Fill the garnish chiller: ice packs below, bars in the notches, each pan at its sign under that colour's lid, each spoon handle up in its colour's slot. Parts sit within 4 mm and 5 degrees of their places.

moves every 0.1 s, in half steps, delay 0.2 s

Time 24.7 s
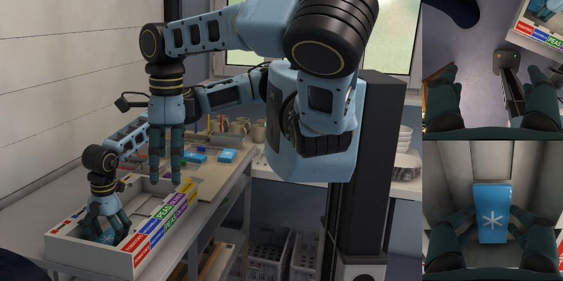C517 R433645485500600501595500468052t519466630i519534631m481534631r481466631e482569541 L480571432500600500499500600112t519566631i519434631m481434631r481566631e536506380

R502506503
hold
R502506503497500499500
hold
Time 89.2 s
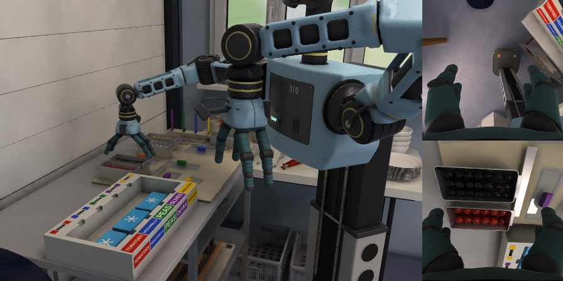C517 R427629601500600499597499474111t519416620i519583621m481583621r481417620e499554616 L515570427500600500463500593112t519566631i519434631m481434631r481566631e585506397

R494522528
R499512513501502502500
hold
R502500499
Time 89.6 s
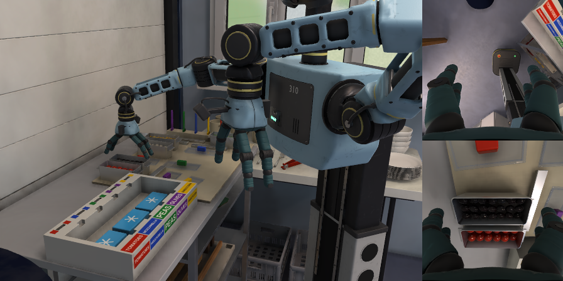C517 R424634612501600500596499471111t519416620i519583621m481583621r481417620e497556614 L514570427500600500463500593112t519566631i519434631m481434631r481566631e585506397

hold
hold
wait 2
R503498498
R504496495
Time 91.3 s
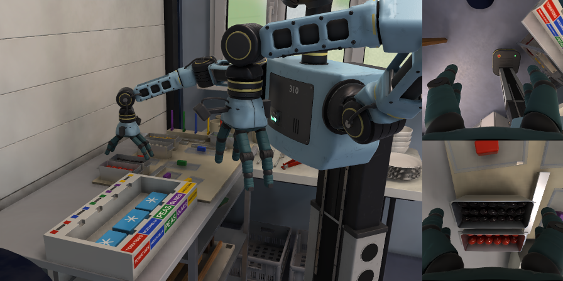C517 R424635612500600500595500470111t519416620i519583621m481583621r481417620e497556614 L515570427500600500463500593112t519566631i519434631m481434631r481566631e585506397

R502528499
R504520499
R504512499
hold
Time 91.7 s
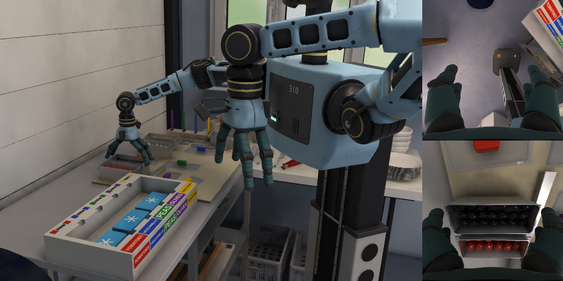C517 R424639612500600500595500470111t519416620i519583621m481583621r481417620e496557613 L514570427500600500463500593112t519566631i519434631m481434631r481566631e585506397

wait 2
Rt500504502i500496503m500495503r500505503
hold
R502498499t500504502
Rt500504502i500492504m500492504r500508504
Rt500517508i500471511m500471511r500529511
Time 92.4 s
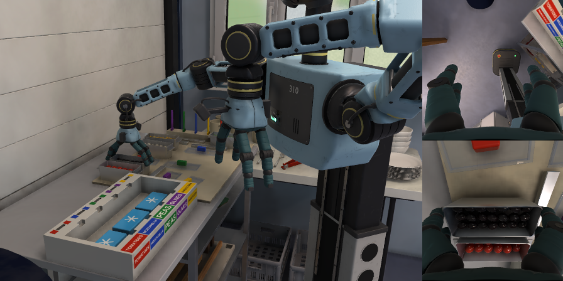C517 R424640612500600500595500470111t519418621i519582622m481582621r481418621e496557613 L515570427500600500463500593112t519566631i519434631m481434631r481566631e585506397

Rt500531511i500450512m500449512r500550512
R508490502t500535511i500445511m500444511r500556511
R520476509m500446510
R543458522i500447510r500554510
R573448538t500531509i500450509m500449509r500551509
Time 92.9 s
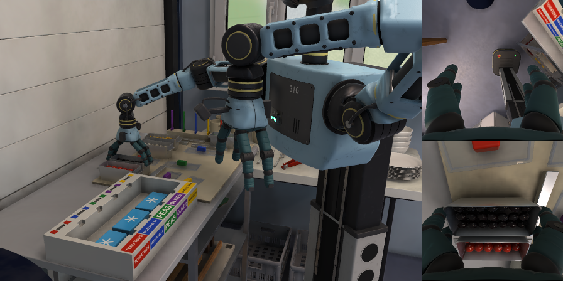C517 R424640612500600500595500470111t519421623i519579623m481579623r481421623e496557613 L515570426500600500463500593112t519566631i519434631m481434631r481566631e585506397

R599452552t500530505i500448500m500447500r500552500
R611448561t500489498i500519497m500519497r500480497
R621448562t500475497i500540496m500541496r500459496
R609454553t500467492i500551492m500552492r500448492
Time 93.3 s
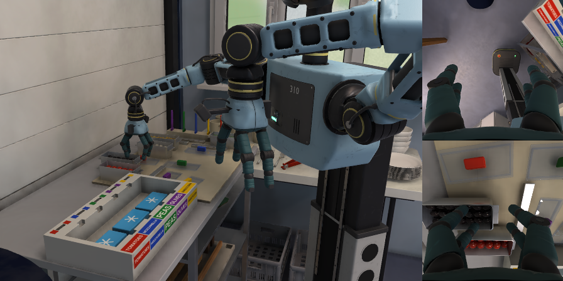C517 R433633617500600500595500470059t518454633i519530633m481529633r481471633e506553619 L515571426500600500463500593112t519566631i519434631m481434631r481566631e585506397

R574470533r500467491e570490519
R539484515e533498507
hold
hold
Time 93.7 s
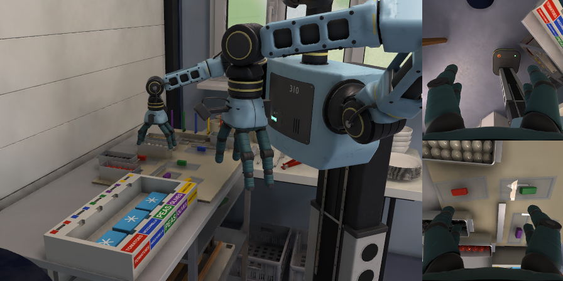C517 R449626626499600500595501470111t518427627i519570628m481570628r481430628e523549625 L515570427500600500463500593112t519566631i519434631m481434631r481566631e585506397

hold
hold
R503508479t500503501i500498501m500498501r500502501
R498520461t500512506i500488506m500489506r500512506
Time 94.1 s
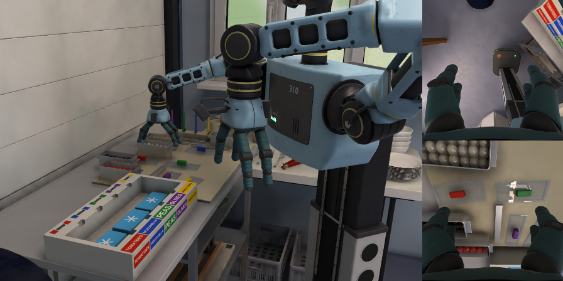C517 R450626626500600500595500470111t518424625i519576625m481576625r481424625e525549626 L514571427500600500463500593112t519566631i519434631m481434631r481566631e585506397

R497524454
R495522460500502500500t500509504i500489505m500489505r500511505
R498516468t500511501i500491502m500491502r500509502
R499512472t500513500i500486501m500486501r500514501
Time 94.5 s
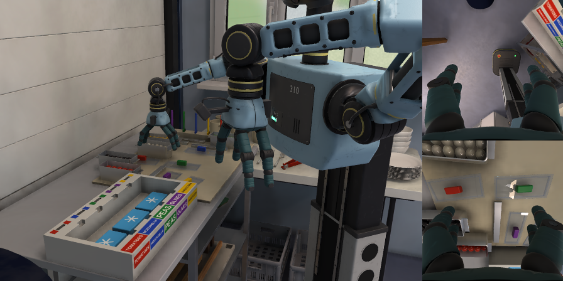C517 R450628622500600500595500470111t518433630i519569629m481569629r481431629e523549625 L515570427500600500463500593112t519566631i519434631m481434631r481566631e585506397

R500512474t500512500i500487500m500487500r500513500
R500512474t500512500i500488500m500488500r500512500
R499514472t500513500i500489500m500488500r500511500
R499516469t500512500i500488500m500488500r500512500
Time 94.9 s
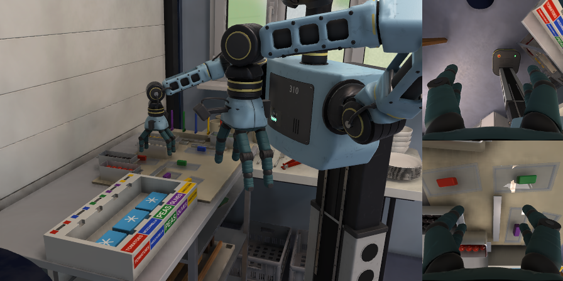C517 R450631618500600500595500469092t518447631i519555631m481556631r481445631e521550625 L515570427500600500463500593112t519566631i519434631m481434631r481566631e585506397

R498518468t500512500i500488500m500488500r500512500
R498518468501502502500t500512500i500488500m500488500r500511500
R499518469t500512500i500488500m500488500r500512500
R499518469t500512500i500488500m500488500r500512500
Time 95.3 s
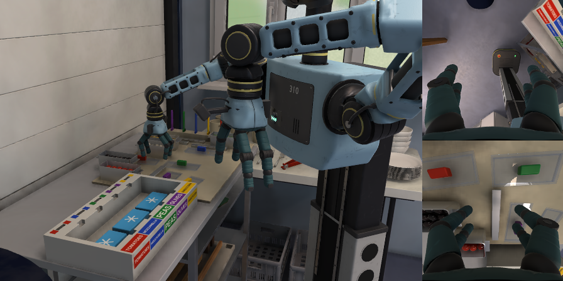C517 R449633613500600500595500469065t518461631i519543631m481543631r481458631e519550625 L514570427500600500463500593112t519566631i519434631m481434631r481566631e585506397

R499518472t500511500i500488500m500488500r500512500
R498516475t500505500i500489500m500488500r500512500
R499516477t500504500i500495500m500495500r500506500
R500516478i500495500m500495500r500505500
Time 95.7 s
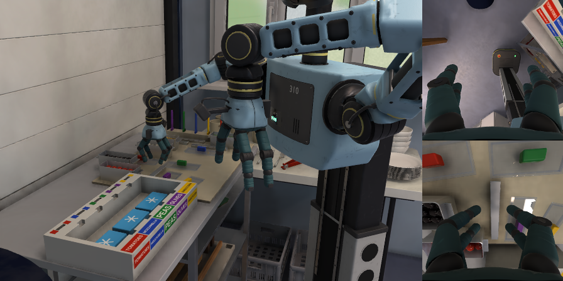C517 R448636608500600500595501468038t518475631i519530631m481530631r481470631e517551624 L515570427500600500463500593112t519566631i519434631m481434631r481566631e585506397

R500514481t500506499i500493498m500493498r500507498
R500514486t500501500i500499500m500499500r500502500
R500512488t500499500i500499500m500499500
R502512492
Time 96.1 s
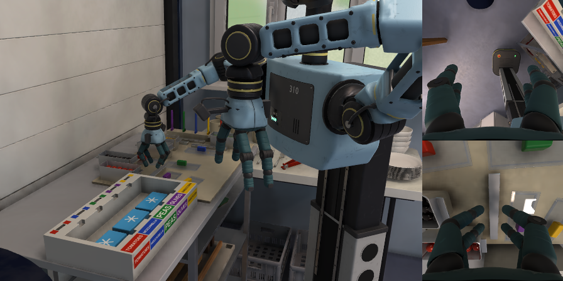C517 R448639605500600500595500468026t518479631i519522631m481522631r481478631e515551623 L515570427500600500463500593112t519566631i519434631m481434631r481566631e585506397

R502510492500502500500
R503510493
hold
hold
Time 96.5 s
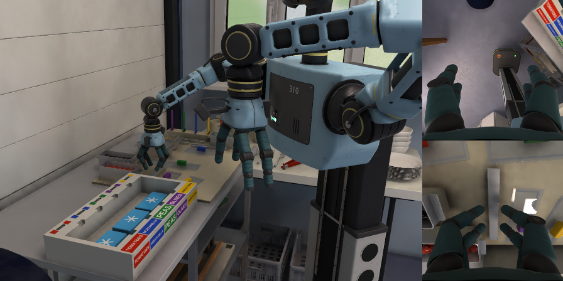C517 R448641603500600500595500468026t518479631i519521631m481521631r481479631e513552623 L515570427500600500463500593112t519566631i519434631m481434631r481566631e585506397

R502500499
R502500499
hold
hold
hold
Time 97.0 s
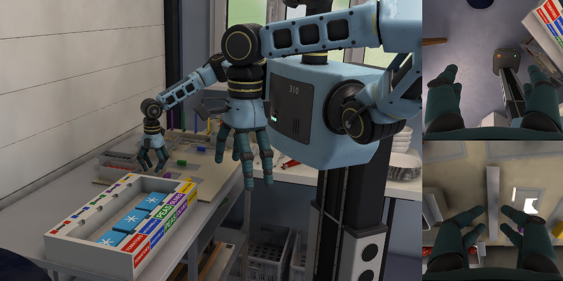C517 R447643603500600500595500468026t519478631i519521631m481521631r481479631e513552622 L515570427500600500463500593112t519566631i519434631m481434631r481566631e585506397

R503500501
R503500501500498500500
R503502501
R503504501
R503512501
R503522501
R502528499
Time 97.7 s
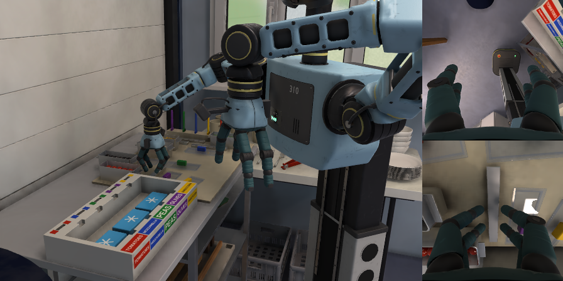C517 R448643603500600500595500468026t519478631i519521631m481521631r481479631e513552622 L515570427500600500463500593112t519566631i519434631m481434631r481566631e585506397

R502530499
R502522499
R503514501
hold
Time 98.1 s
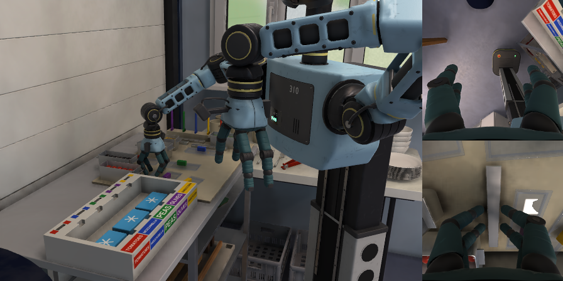C517 R447647603500600500595500468026t518478631i519521631m481521631r481479631e511553622 L515570427500600500463500593112t519566631i519434631m481434631r481566631e585506397

hold
hold
Rt500505500i500495500m500495500r500505500
hold
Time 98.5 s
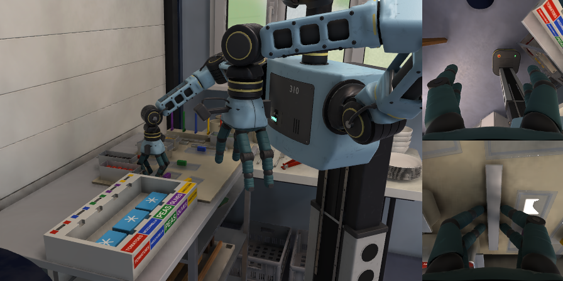C517 R448649603500600500595500468026t519478631i519521631m481521631r481479631e510553621 L515570426500600500463500593112t519566631i519434631m481434631r481566631e585506397

Ri500495500
Rt500503499i500495498m500495498r500506498
Rt500511496i500482493m500482493r500518493
Rt500519491i500471485m500472485r500529485
R502500499t500520491i500470484m500470484r500530484
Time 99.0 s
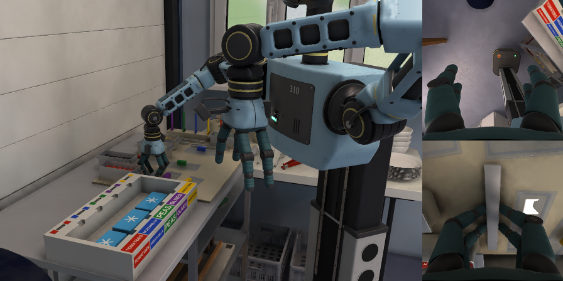C517 R448649603500600500595500468018t518483631i519518631m481517631r481482631e510553621 L515571426500600500463500593112t519566631i519434631m481434631r481566631e585506397

R502494499t500519491
R502486499
R502480499
R502476499i500470484
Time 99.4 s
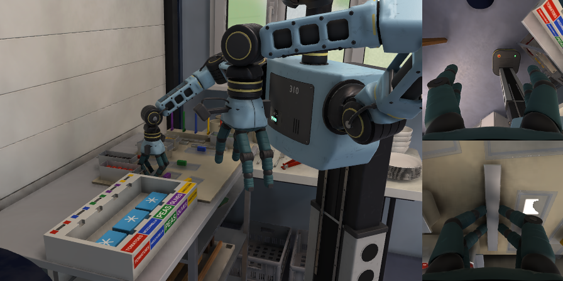C517 R448649603500600500595500468015t519484630i519516630m481516630r481484630e510553621 L515570427500600500463500593112t519566631i519434631m481434631r481566631e585506397

hold
R503488498
hold
hold
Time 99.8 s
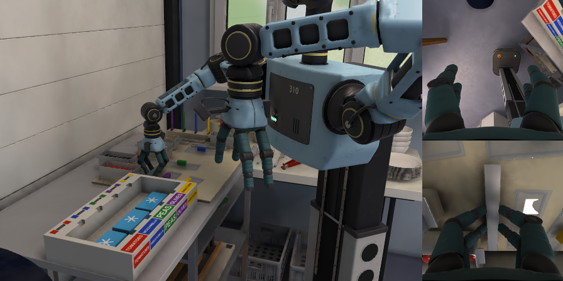C517 R447646603500600500595500468015t519484630i519516630m481516630r481484630e511553622 L515570427500600500463500593112t519566631i519434631m481434631r481566631e585506397

hold
R503474501
R502448496
R500420481500494500500
R497408459500484500500
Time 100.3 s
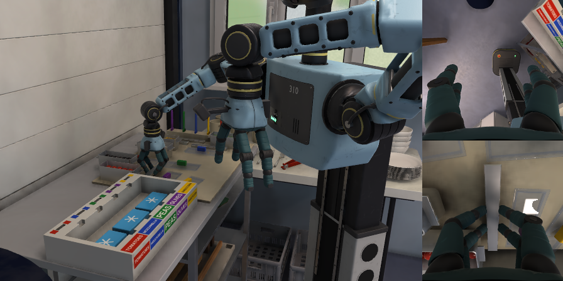C517 R447644603500600500595500468015t519484630i519516630m481516630r481484630e512552622 L514570427500600500463500593112t519566631i519434631m481434631r481566631e585506397

R495420427500472500500
R491442398500462500500
R488466379500454500500
R487480370499450498500
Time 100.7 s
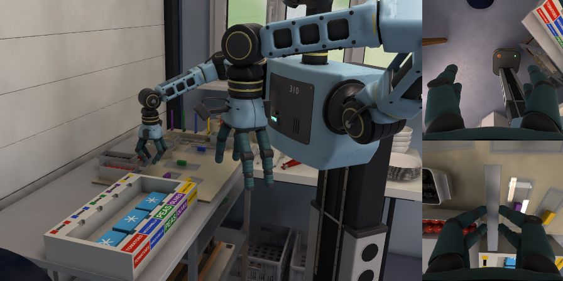C517 R447631596500600500597500477015t519484630i519516630m481516630r481484630e514551623 L515570427500600500463500593112t519566631i519434631m481434631r481566631e585506397

R487488367499450498500
R486492366497450499500
R487494367498450501500e422516453
R488494365498450501500
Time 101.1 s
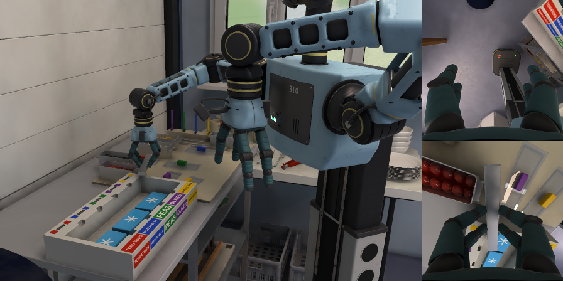C517 R444628576500600500600500504015t519484630i519516630m481516630r481484630e506553620 L514570426500600500463500593112t519566631i519434631m481434631r481566631e585506397

R487494367500448500500
R487492367500448500500
R487494367498450501500
R489494366498450501500
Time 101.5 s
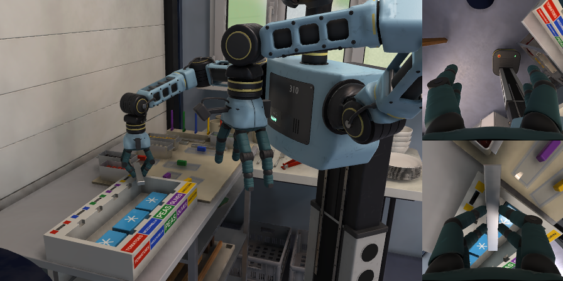C517 R442628555500600500595499531015t519484630i519516630m481516630r481484630e494556611 L515570426500600500463500593112t519566631i519434631m481434631r481566631e585506397

R489494366498450501500e431510409
R489494366498450501500e435504404
R487494367498450501500
R487494367498450501500
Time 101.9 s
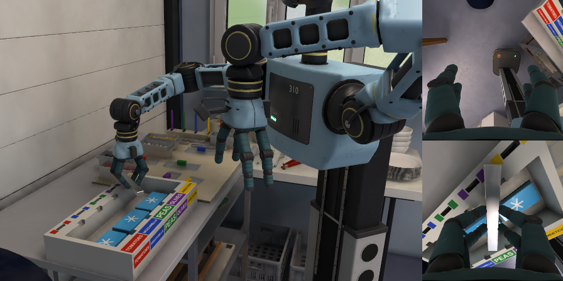C517 R439627534501600500583499556015t519484630i519516630m481516630r481484630e482558599 L515570426500600500463500593112t519566631i519434631m481434631r481566631e585506397

R487494367498450501500
R487494367498450501500
R488498369498450501500
R489502373498452501500
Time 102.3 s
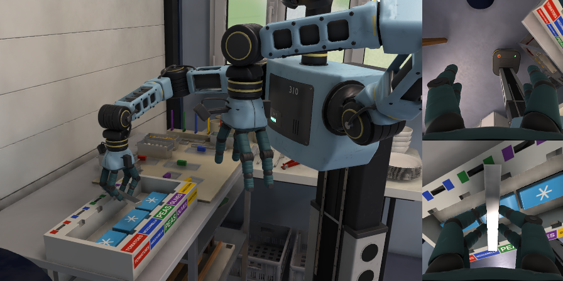C517 R437627513501600500564499577015t519484630i519516630m481516630r481484630e473559582 L515570426500600500463500593112t519566631i519434631m481434631r481566631e585506397

R490510387498456501500
R491516403498462501500
R495522430498472501500
R495526453499482503500
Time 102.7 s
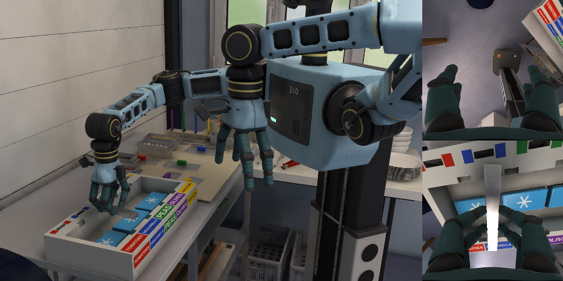C517 R435627493501600500542499591015t519484630i519516630m481516630r481484630e469560563 L515571426500600500463500593112t519566631i519434631m481434631r481566631e585506397

R499520477499490503500
R499512491
hold
hold
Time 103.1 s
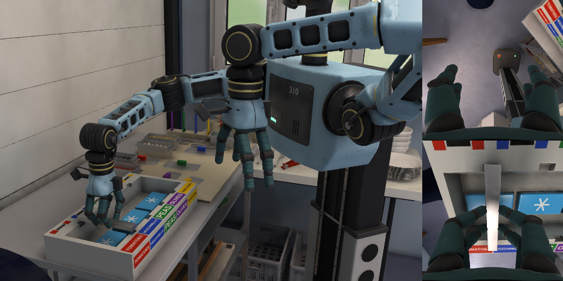C517 R434631485501600500533499595015t519484630i519516630m481516630r481484630e469562552 L515571426500600500463500593112t519566631i519434631m481434631r481566631e585506397

hold
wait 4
R502498506
hold
hold
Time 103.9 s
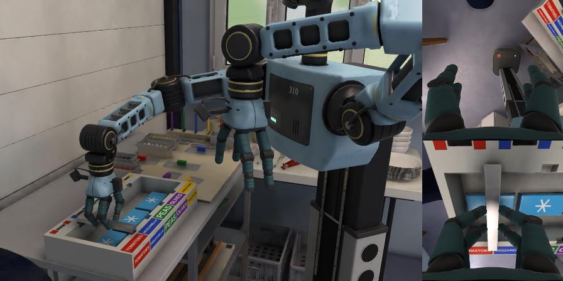C517 R434632485500600500532500595015t519484630i519516630m481516630r481484630e469563552 L515571426500600500463500593112t519566631i519434631m481434631r481566631e585506397

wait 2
R501500502
R500500500500498500500
hold
R501502502
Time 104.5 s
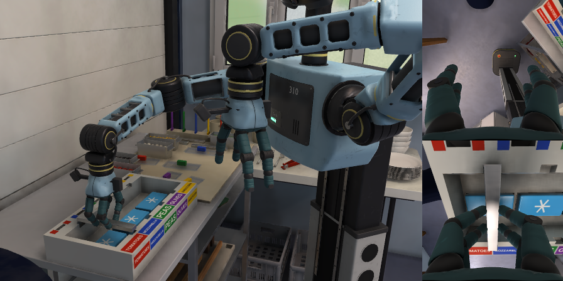C517 R433632485500600500532500595015t519484630i519516630m481516630r481484630e469563552 L515571426500600500463500593112t519566631i519434631m481434631r481566631e585506397

R503508501
R503514501
R501518502
R501520502
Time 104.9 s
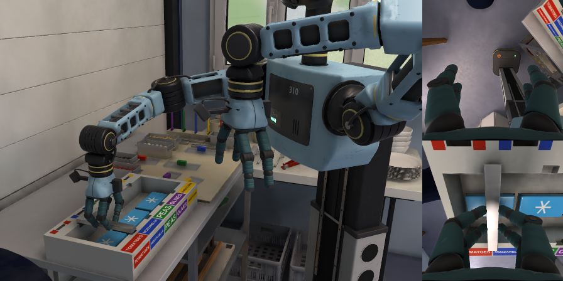C517 R433633485500600500531500595015t519484630i519516630m481516630r481484630e469563552 L515571426500600500463500593112t519566631i519434631m481434631r481566631e585506397

R502516503
hold
hold
hold
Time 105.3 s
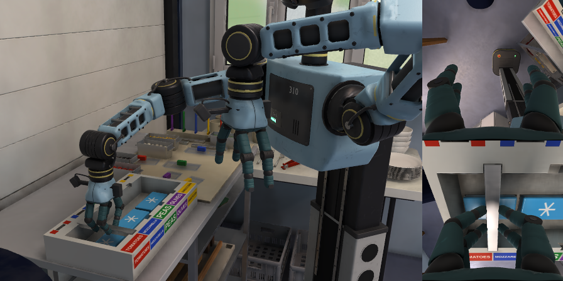C517 R433636485500600500531500595015t519484630i519516630m481516630r481484630e470565551 L515571426500600500463500593112t519566631i519434631m481434631r481566631e585506397

hold
R501500502t500510496i500484493m500484493r500516493
Rt500499500i500499500m500501500r500501500
R501498502t500498500i500502500m500502500r500498500
Rt500497500i500503500m500503500r500497500
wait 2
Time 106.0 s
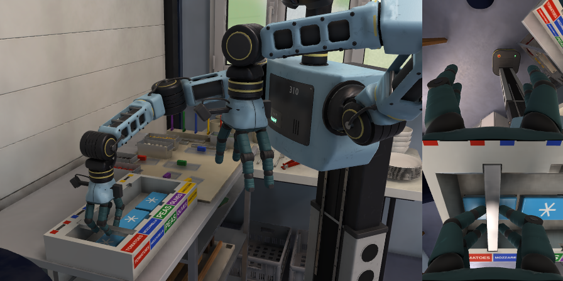C517 R433636485500600500531500595018t519482630i519517631m481518630r481482631e470565551 L515571426500600500463500593112t519566631i519434631m481434631r481566631e585506397

Ri500501500r500499500
Rt500499500i500502500m500501500r500499500
R503490501t500498501m500502501r500498501
R503476501
R501464502
R502460503r500499500
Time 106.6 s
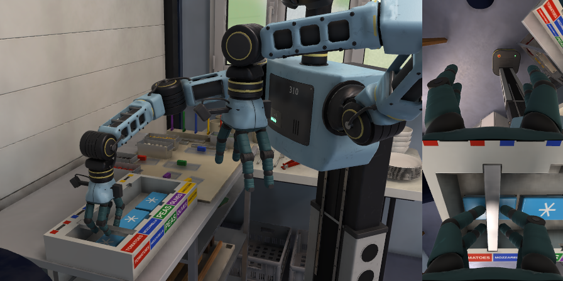C517 R433636485500600500531500595024t519480630i519521631m481520630r481480631e470565551 L515571426500600500463500593112t519566631i519434631m481434631r481566631e585506397

R502464503
hold
hold
hold
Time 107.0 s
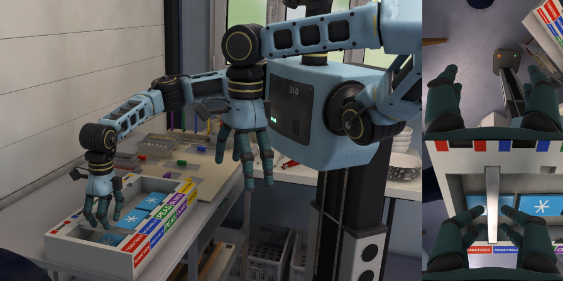C517 R433630485500600500531500595026t518479631i519521631m481521631r481479631e469562552 L515571426500600500463500593112t519566631i519434631m481434631r481566631e585506397

hold
hold
B498498501
B492492504
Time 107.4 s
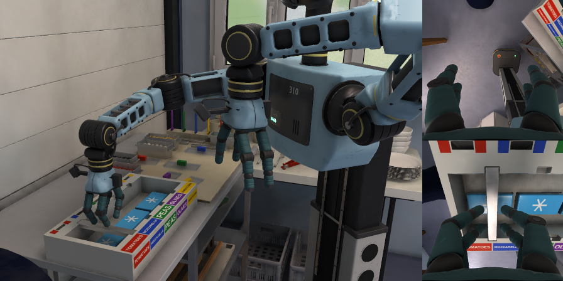C517 R433629485500600500531500595026t518479631i519521631m481521631r481478631e469562552 L515571426500600500463500593112t519566631i519434631m481434631r481566631e585506397

B484484508
B476476511
B469468515
B463462518
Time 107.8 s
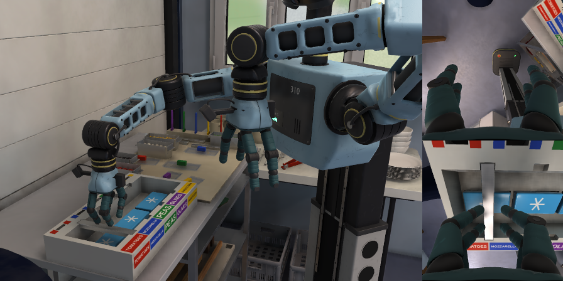C517 R436629488500600501530499595026t518479631i519521631m481521631r481478631e470562556 L518571430500600501462500592112t519566631i519434631m481434631r481566631e588506402

B458457520
B456454521
B455453523
B455453523
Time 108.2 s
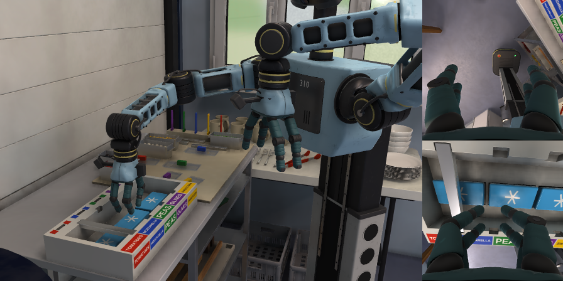C517 R447629504500600500525500597026t519479631i519521631m481521631r481478631e476562571 L532570450500600500457500590112t519566631i519434631m481434631r481566631e602506423

B456455521
B459458519
B464463517
B470470515
